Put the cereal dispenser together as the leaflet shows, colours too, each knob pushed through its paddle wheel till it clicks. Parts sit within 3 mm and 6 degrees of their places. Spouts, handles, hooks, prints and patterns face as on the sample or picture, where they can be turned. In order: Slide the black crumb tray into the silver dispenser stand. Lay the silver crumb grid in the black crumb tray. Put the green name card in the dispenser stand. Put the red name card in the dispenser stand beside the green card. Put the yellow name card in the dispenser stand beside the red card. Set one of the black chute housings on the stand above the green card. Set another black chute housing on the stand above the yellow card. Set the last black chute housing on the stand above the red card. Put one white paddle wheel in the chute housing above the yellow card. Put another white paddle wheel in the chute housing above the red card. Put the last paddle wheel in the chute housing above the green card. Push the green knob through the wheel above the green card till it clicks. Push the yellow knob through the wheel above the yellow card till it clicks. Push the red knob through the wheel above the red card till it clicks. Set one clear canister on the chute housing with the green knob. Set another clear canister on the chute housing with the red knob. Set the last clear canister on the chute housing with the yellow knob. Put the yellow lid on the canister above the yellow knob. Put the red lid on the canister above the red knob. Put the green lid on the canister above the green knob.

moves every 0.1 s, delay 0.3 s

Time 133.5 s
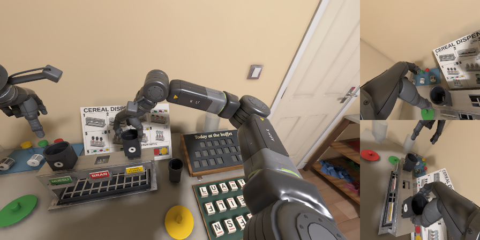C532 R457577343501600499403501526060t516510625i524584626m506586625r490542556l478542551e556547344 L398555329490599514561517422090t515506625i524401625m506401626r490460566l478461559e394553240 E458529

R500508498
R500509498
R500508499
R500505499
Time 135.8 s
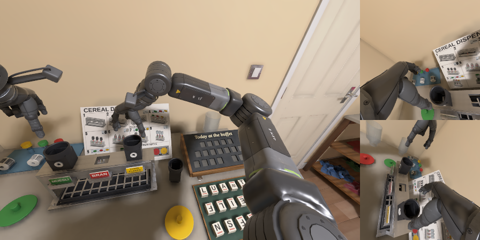C532 R457565343494600503406493534089t515494625i524598626m506599626r490541564l478540558e557544343 L398555329490599514561517422090t515506625i524401625m506401626r490460566l478461559e394553240 E458529

R500492499501503502500
hold
hold
hold
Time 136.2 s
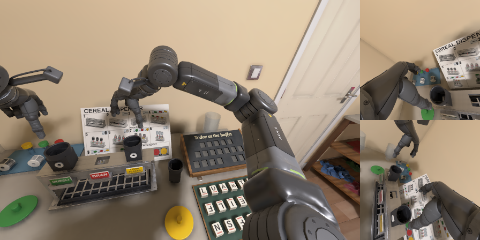C532 R457556343486599508411484543089t515494625i524598626m506599626r490540566l478539559e558541343 L398556330490599514561517422090t515506625i524401625m506401626r490460566l478461559e394553240 E458529

B499500499
R500499498 B493496493
B481489482
B468481470
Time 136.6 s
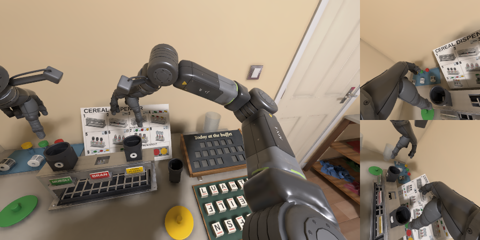C532 R457555343485599509411483543089t515494625i524598626m506599626r490540566l478539559e558541342 L398556330490599514561517422090t515506625i524401625m506401626r490460566l478461559e394553240 E458529

B457476459
B451473453
B448471451
B451473454
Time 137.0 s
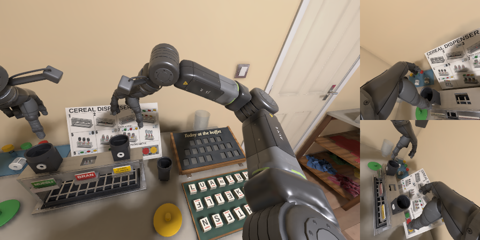C532 R458555342486599509411483543089t515494625i524598626m506599626r490540566l478539559e560541341 L399556329490599514561517422090t515506625i524401625m506401626r490460566l478461559e396553239 E458529

B458476460
B468482468
B481489481
hold
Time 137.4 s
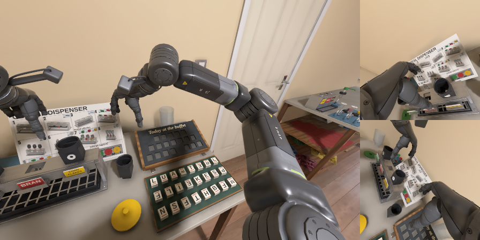C532 R457555343485598509412483543089t515494625i524598626m506599626r490540566l478539559e556541343 L397555329490599514561517422090t515506625i524401625m506401626r490460566l478461559e392554240 E458529

hold
hold
hold
hold
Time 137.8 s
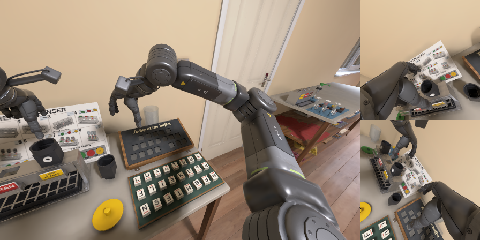C532 R456555343485598509411483543089t515494625i524598626m506599626r490540566l478539559e556541343 L397556329490599514561517422090t515506625i524401625m506401626r490460566l478461559e393554240 E458529

hold
hold
hold
hold
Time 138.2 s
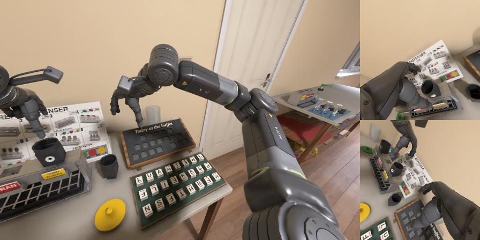C532 R457555343485599509411483543089t515494625i524598626m506599626r490540566l478539559e558541342 L398556329490599514561517422090t515506625i524401625m506401626r490460566l478461559e394553240 E458529

hold
hold
E504500
E523502
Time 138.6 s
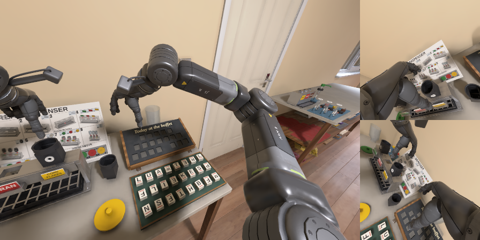C532 R457556343486599509411483543089t515494625i524598626m506599626r490540566l478539559e558541342 L398556330490599514561517422090t515506625i524401625m506401626r490460566l478461559e394553240 E458529

E553504
E587506
E614507
E628508
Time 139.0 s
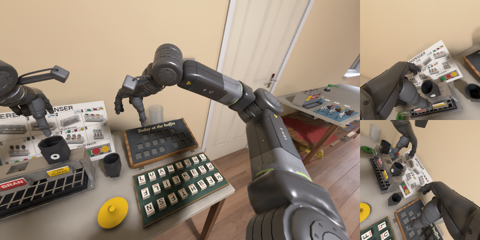C533 R467555346486599510415483550089t515494625i524598626m506599626r490540566l478539559e567541337 L407556338491599515554517418090t515506625i524401625m506401626r490460566l478461559e396553249 E463529

E627509
E609508
E579505
hold
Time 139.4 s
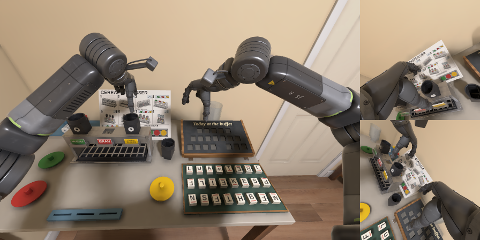C535 R529554347493599516450483585089t515494625i524598626m506599626r490540566l478539559e612539290 L472555369499599517507517402090t515506625i524401625m506401626r490460566l478461559e419552296 E492531

hold
hold
hold
hold
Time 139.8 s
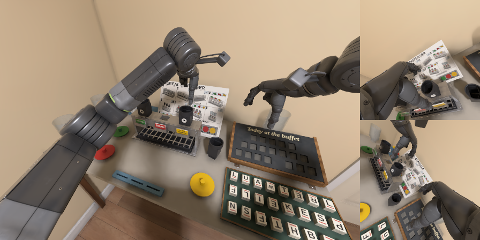C536 R560554335497599517475483595089t515494625i524598626m506599626r490540566l478539559e625539258 L511554371504599517481517403090t515506625i524401625m506401626r490460566l478461559e441552315 E507532

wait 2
L501503498500502500500
L504509498499505500500
L509518496499510501500
L514524495498514502500
L518530494498517502500
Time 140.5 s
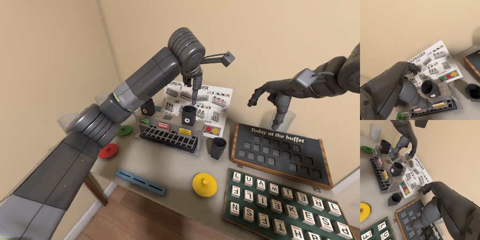C536 R561554334497599517475483595089t515494625i524598626m506599626r490540566l478539559e626539257 L512554371504599517479517404090t515506625i524401625m506401626r490460566l478461559e441552316 E508532

L519533494498518502500
L519534493498519502500
L519534493498519502500
L519533494497519502500
